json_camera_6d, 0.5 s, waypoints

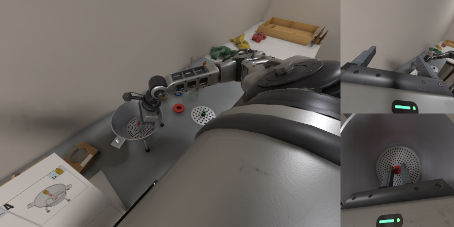R -130 49 537, -44 64 63, -28 -76 59, 21. L -408 91 -131, -7 -73 68, 99 5 16, 110. Base. Head -46 52. Camera 513, 0 -61 -79
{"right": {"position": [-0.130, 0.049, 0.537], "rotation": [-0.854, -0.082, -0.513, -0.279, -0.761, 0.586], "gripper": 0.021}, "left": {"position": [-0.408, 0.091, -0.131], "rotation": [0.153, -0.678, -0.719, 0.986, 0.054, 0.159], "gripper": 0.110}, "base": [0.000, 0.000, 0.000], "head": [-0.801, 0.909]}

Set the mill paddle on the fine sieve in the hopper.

{"right": {"position": [-0.129, 0.043, 0.531], "rotation": [-0.854, -0.083, -0.513, -0.279, -0.760, 0.587], "gripper": 0.044}, "left": {"position": [-0.408, 0.091, -0.131], "rotation": [0.153, -0.678, -0.719, 0.986, 0.054, 0.159], "gripper": 0.110}, "base": [0.000, 0.000, 0.000], "head": [-0.799, 0.908]}
